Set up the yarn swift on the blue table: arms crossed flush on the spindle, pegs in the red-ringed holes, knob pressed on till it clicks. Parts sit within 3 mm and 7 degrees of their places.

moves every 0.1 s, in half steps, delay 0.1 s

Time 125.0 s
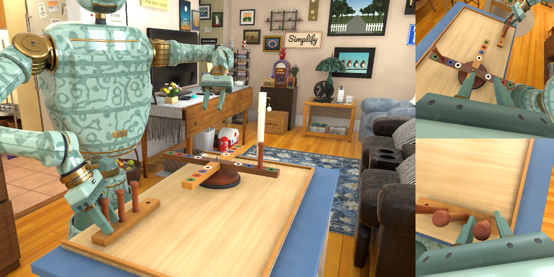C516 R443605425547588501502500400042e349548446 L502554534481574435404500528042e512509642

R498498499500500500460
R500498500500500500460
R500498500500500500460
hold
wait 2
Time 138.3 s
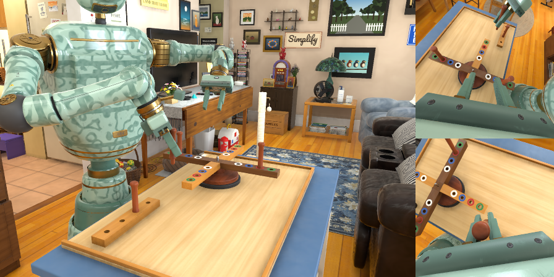C516 R481575469545589511523500403015e386541445 L502554534481574435404500528042e512509642

R562532562501490498500
R551528552499492497500
R534530536e533502520
R517530519500498500500
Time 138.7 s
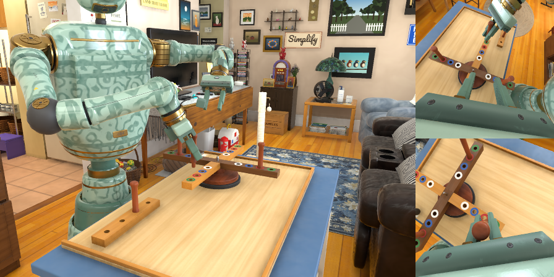C516 R493582481545588514529500404015e399544453 L502554534481574435404500528042e512509642

R506518507
hold
R500500500
hold
hold
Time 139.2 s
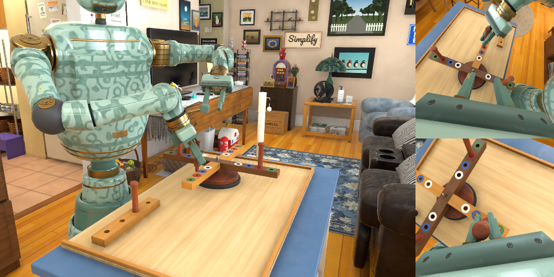C516 R495585483544589514530500405015e402544455 L502554534481574435404500528042e512509642

R497504501
R497508501
R497510501
R498508499
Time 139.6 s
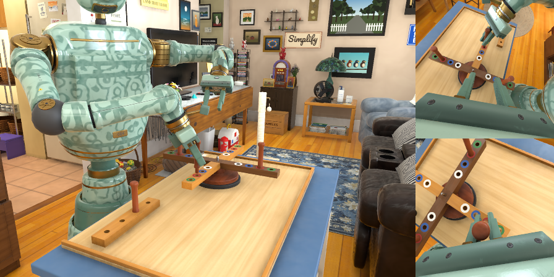C516 R495587483544589514530500405015e401545455 L502554534481574435404500528042e512509642

R500508500
R500506500
R500506500
R498504499
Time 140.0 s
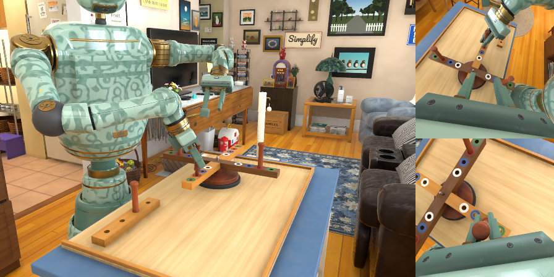C516 R495588483544589514530500405015e401546456 L502554534481574435404500528042e512509642

R499504502
hold
R500502500
R498502499
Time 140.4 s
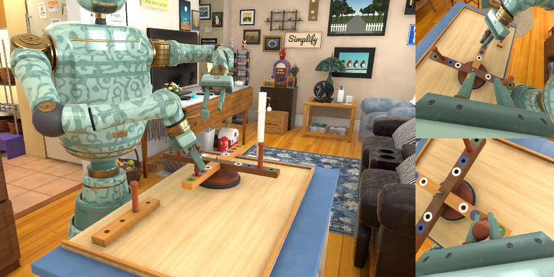C516 R495589483544589514530500405015e401546456 L502554534481574435404500528042e512509642

hold
hold
hold
R500502500
R500506500
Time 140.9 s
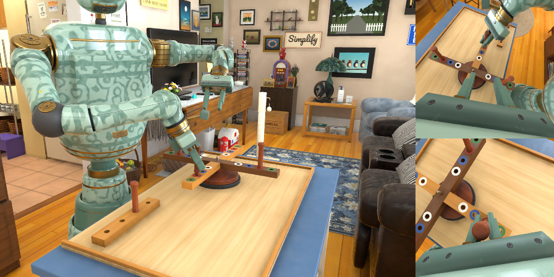C516 R495590483544589514530500405015e401547456 L502554534481574435404500528042e512509642

R499508502
R499510502
R499510502
R500508500
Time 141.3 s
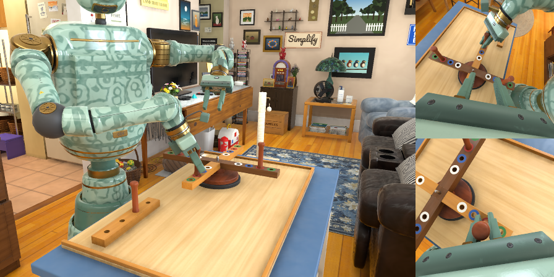C516 R495592483544589514530500405015e401547456 L502554534481574435404500528042e512509642

hold
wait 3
R501498498
R504500497
hold
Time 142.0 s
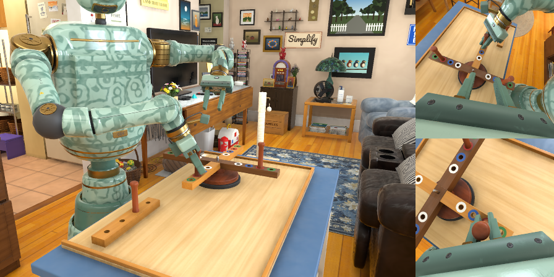C516 R495593483544589514530500405015e401548457 L502554534481574435404500528042e512509642

R500498500501498498527 L497500496
L486508478502500501500
R496496498500500500500 L474518457504502500500
R485482495 L461526437505502498500e542504420
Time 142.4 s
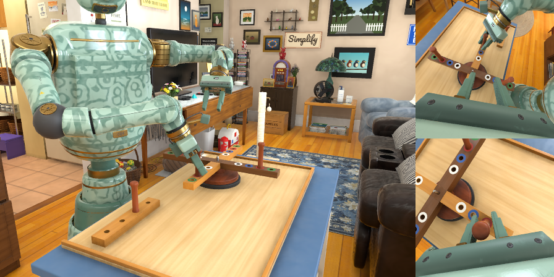C516 R495593483545588515531500405042e401548457 L501555532480574436404499528042e513510640

R467466487501502498500 L453530425506502496500e544506397
R442460477501502494500 L450528419506502496500
R422460472502500492500 L446532417505502498500
R415460469503500493500 L446534417506502496500
